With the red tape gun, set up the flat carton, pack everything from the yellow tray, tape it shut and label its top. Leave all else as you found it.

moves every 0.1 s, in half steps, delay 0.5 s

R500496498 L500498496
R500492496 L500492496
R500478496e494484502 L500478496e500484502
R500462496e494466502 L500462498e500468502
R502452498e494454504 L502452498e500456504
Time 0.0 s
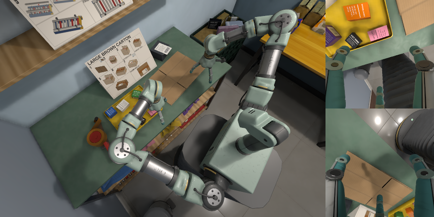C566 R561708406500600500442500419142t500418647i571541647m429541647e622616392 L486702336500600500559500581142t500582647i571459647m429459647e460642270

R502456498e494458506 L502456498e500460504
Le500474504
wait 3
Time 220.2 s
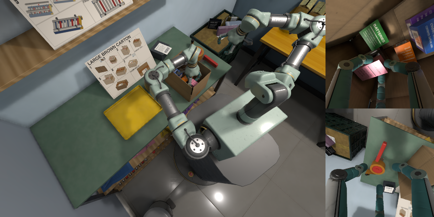C566 R593684436481594529416500446065t500460647i535520647m465520646e673633404 L543722398510599488433516573036t500520643i528490645m474490645e485658356

Lt500503501
Li500499500
Lm500499500
hold
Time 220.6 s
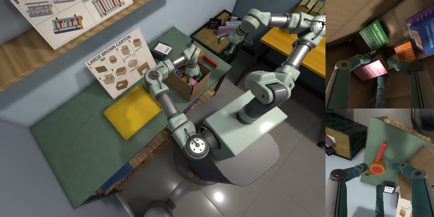C566 R593684436481594529416500446065t500460647i535520647m465520646e673633404 L543722398510599488433515573049t500529645i531485646m470486646e485658356

hold
L498474498
L498446498
L498414498
L500392496
L500376496e510428492
L500368496
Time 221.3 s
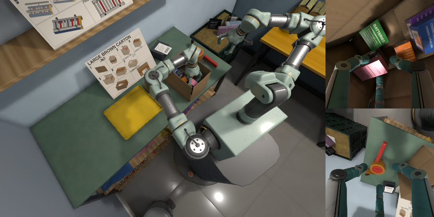C566 R593684436481594529416500446065t500460647i535520647m465520646e673633404 L543722398510599489433515573054t500535647i530483647m470482646e485658356

L500362496
L500368496
L500400496
hold
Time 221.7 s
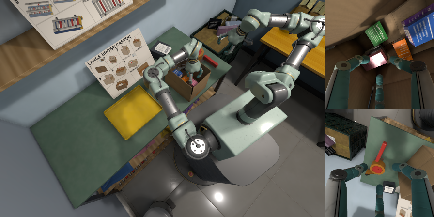C566 R593684437481594529416500446065t500460647i535520647m465520646e673633404 L542710398510599489433515573054t500535647i531483647m470482646e485651356

hold
hold
hold
hold
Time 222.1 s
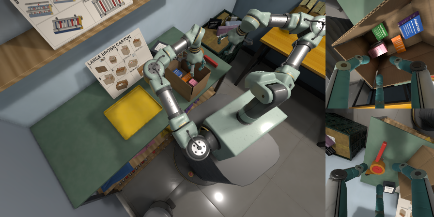C566 R593684437481594529416500446065t500460647i535520647m465520646e673633404 L542690398510599489433515573054t500535647i531483647m470482646e487638354

R476472456500490496500t500496500i503502500m496502500 L458496502504520502500t500505500i504498500m496498500
R450448418500480492500t500487500i511506500m489507500 L414494508508540502500t500513500i511493500m489494500
R426426382500472490500t500481500i516509500m484510500 L374492512512556504500t500520500i518490500m482490500
R417420368500468488500e418406500 L356490511514562504500t500520500i518489500m482489500
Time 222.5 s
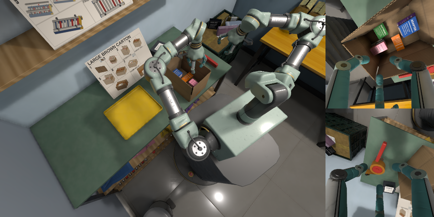C566 R593684437481594529416500446065t500460647i535520647m465520646e672633404 L542685398510599489433515573054t500535647i531483647m470482646e488634353

R415422364500468486500e408400494 L354492511514564506500
R417428364500468486500 L356492513514564506500
R419442364498468486500 L358492515514566506500
R419460364498468488500m499500500 L364492515514562506500
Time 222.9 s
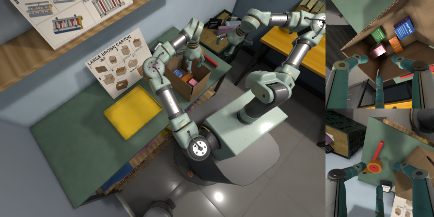C566 R589680430481594528419501441079t500452647i541524647m459524647e670631404 L536685399508599490441513580069t500543647i536479647m464479646e487633351

R419484364498472490500 L398492510510548506500m499500500
R417506364498476492500e368442489 L438494504
R417530364498482494500
R419550364498484494500
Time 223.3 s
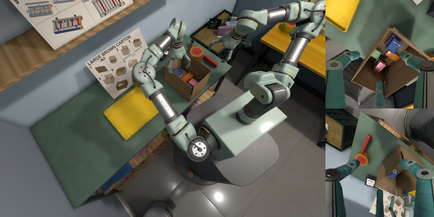C566 R576669410483595526430507428102t500440647i551529647m449530646e657616404 L513684401504600495471506595103t500559647i551470647m449470646e478630344

R419566366498486496500
R419576364498486496500
R417582364498486496500
R420580370498486496500
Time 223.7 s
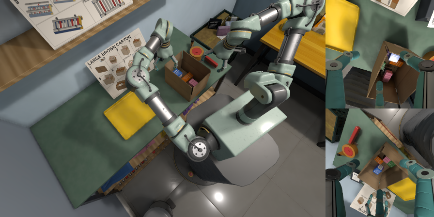C566 R563666390485596523442511419103t500440647i551529647m448530646e639604402 L498683404500600499495501600104t500560647i552470647m448470646e472628339

R442560402
hold
hold
R500502492
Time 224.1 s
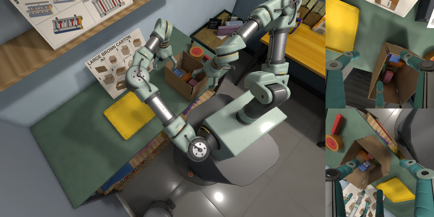C566 R551676370487597522449512415103t500440647i551529647m448530646e614599399 L498683404500600500496500600104t500560647i552470647m448470646e472628338

hold
hold
hold
hold
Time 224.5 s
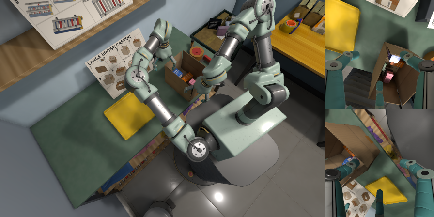C566 R542685355488597521453513413103t500440647i551529647m448530646e590600393 L497683403500600500496500600104t500560647i552470647m448470646e472628338

hold
R502498500 L504498498
hold
hold
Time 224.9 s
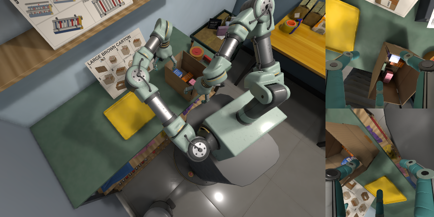C566 R542685355487597521453512413103t500440647i551529647m448530646e589600393 L498683404500600500496500600104t500560647i552470647m448470646e472628338

hold
hold
B500496502
B501485510
B502470520
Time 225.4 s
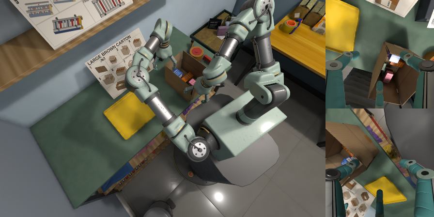C566 R542685355487597520453512413103t500440647i551529647m448530646e589600393 L498683404500600500496500600104t500560647i552470647m448470646e472628338

L510498504500500500500 B504456530
B505446536
B505442539
B505444537
B504451533
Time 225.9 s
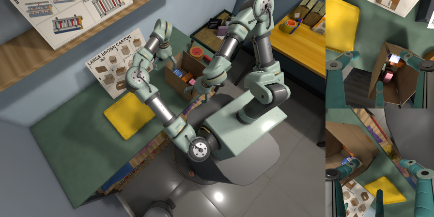C566 R542685356487597521455513412103t500440647i551529647m448530646e590600394 L497683403500600500494500600104t500560647i552470647m448470646e473628339

B503463525
R494498492 B502479514
hold
hold
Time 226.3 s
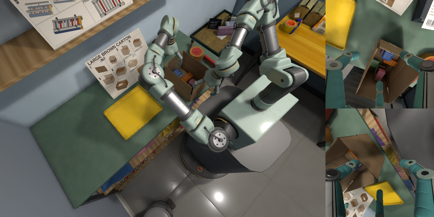C566 R556685367484597519464512408103t500440647i551529647m448530646e597600408 L507683410500600500484500599104t500560647i552470647m448470646e486628341

hold
hold
hold
hold
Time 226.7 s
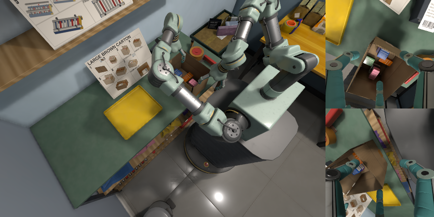C566 R562685374483597517469512406103t500440647i551529647m448530646e600600418 L510683413500600500478500598104t500560647i552470647m448470646e495629343

hold
hold
hold
hold
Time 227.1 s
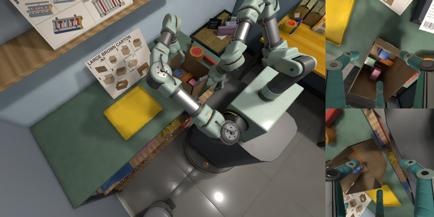C566 R560685372484597518470513406103t500440647i551529647m448530646e600600418 L509683412501600500478500598104t500560647i552470647m448470646e495628343

hold
hold
R504518500 L504516498
R506536498 L506536498
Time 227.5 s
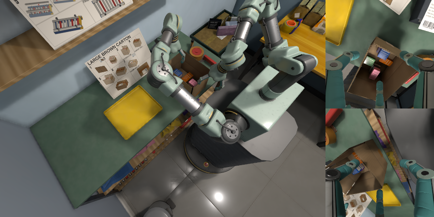C566 R561685373484597518469512406103t500440647i551529647m448530646e601600418 L509683413500600500478500598104t500560647i552470647m448470646e495628344

R508554498 L506554498
R508560498500498500500 L508560500500498502500
R508562500 L508562498
R508558500 L510558498
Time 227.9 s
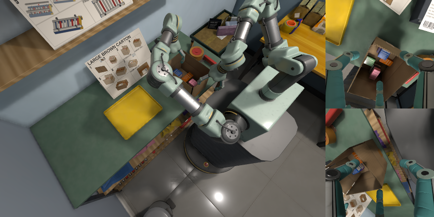C566 R561685373484597518469512406103t500440647i551529647m448530646e600600418 L509683413500600500478500598104t500560647i552470647m448470646e495628344

R502542504 L514542494
R494524510 L518524490
R486508518 L524508484
R480502524 L526500480
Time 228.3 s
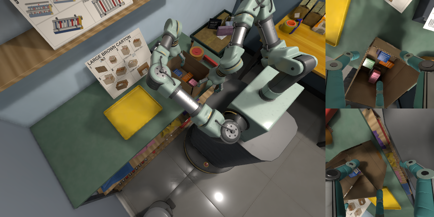C566 R561693373484597518470512405103t500440647i551529647m448530646e596603419 L510691413500600500477500597104t500560647i552470647m448470646e493632344

R484498520 L520496482
hold
hold
hold
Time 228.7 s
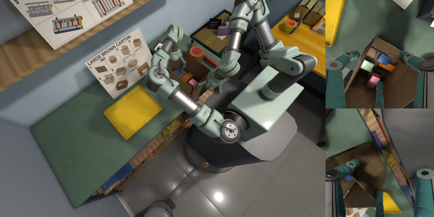C566 R561700374484597518470512405103t500440647i551529647m448530646e592608420 L511698412500600500477500597104t500560647i552470647m448470646e492637345

Rt500499500m498499500
Lt500497500
R500498500m498498500
R492502508m497498500 L512498492t500496500
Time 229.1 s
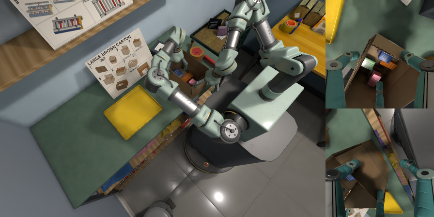C566 R559700377484597518470512405102t500441647i551529647m449531646e593609422 L514698410499600500477500597105t500562647i552470647m448470646e491637343

R484504516t500498500 L518500484
R478510524 L524502478t500496500
R476514526 L528504474
R476520526 L528506474t500495500
R480524524m496498501e496518512 L530508472t500494500
R482528520 L528510474t500493500
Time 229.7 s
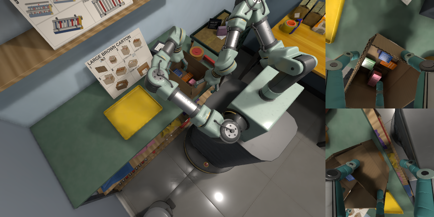C566 R558700377484597518470512405102t500441647i551529647m449531646e593609422 L514698409500600500477500597105t500562646i552470647m448470646e491637343

R486532516 L528514474
R490534512t500501500m497499500 L526518474t500492501
R494536508 L524520474t500492501
R498536504 L524524476t500492501
